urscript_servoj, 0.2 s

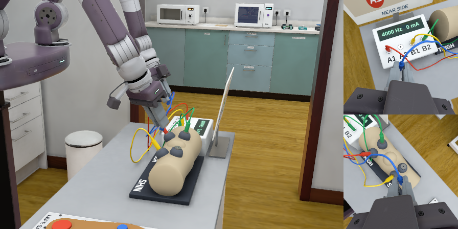R joints 10 36 30 81 -121 -28 60, 560 -182 988, 34 35 -87, 84 -53 11, 11. L joints 14 21 56 87 -57 -21 15, 489 228 939, 50 -18 -85, -48 -87 -9, 11. Torso joints 805. Base. Camera 781 -1132 1323, -19 93 -31, 98 20 2
servoj([0.1675, 0.6253, 0.5159, 1.4211, -2.1193, -0.4925, 1.0420]) # right
rq_move(225) # right
servoj([0.2490, 0.3595, 0.9830, 1.5220, -0.9996, -0.3660, 0.2659]) # left
rq_move(225) # left
set_torso([0.805])
set_base([0.000, 0.000, 0.0000])

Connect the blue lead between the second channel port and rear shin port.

servoj([0.1647, 0.6801, 0.5195, 1.3467, -1.9726, -0.5296, 1.0564]) # right
rq_move(255) # right
servoj([0.2340, 0.3776, 1.0590, 1.4222, -0.8533, -0.4709, 0.2256]) # left
rq_move(254) # left
set_base([0.000, 0.000, 0.0002])
